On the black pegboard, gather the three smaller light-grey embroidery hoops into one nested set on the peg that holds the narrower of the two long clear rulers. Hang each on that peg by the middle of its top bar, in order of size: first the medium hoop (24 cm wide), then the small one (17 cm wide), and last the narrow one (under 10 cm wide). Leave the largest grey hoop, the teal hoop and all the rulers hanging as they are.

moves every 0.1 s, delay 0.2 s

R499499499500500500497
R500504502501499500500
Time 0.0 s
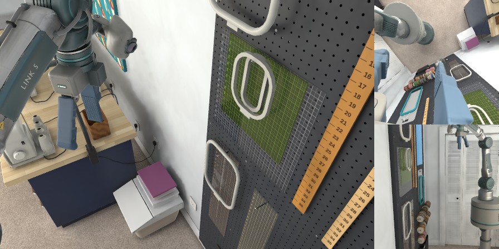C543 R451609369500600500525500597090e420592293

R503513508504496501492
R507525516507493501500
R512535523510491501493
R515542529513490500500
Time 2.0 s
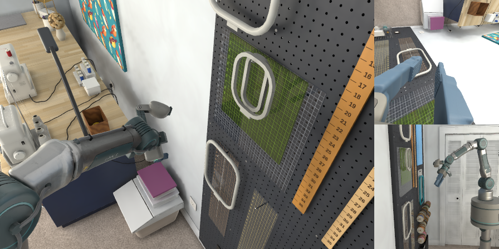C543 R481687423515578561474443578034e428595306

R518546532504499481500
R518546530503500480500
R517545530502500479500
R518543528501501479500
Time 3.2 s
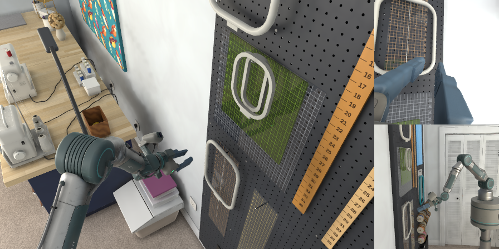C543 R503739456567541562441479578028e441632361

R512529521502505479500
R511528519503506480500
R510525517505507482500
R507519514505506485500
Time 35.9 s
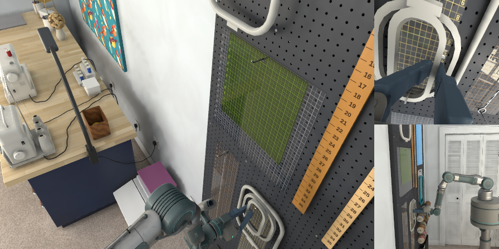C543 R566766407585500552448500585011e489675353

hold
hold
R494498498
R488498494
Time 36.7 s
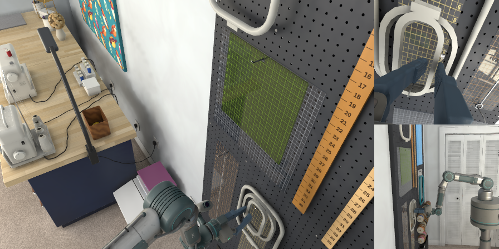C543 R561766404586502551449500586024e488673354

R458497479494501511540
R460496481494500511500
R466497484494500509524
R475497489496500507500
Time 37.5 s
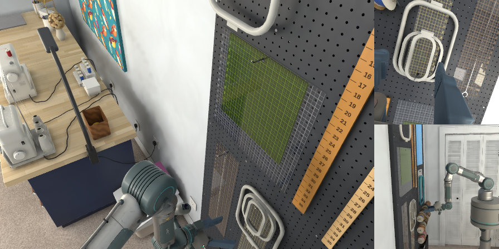C543 R537764392583527549449500586090e477652355

hold
hold
hold
hold
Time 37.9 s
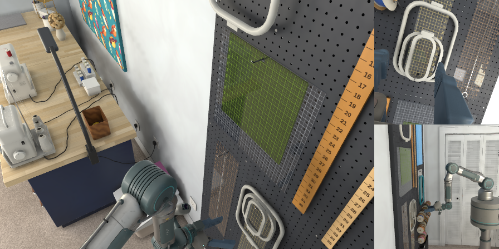C543 R537765392583528549449500586090e477652355

hold
hold
hold
hold
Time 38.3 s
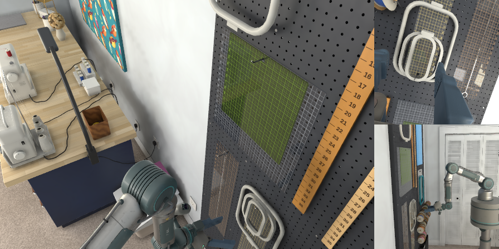C543 R537765392583528549449500586090e477652355

done
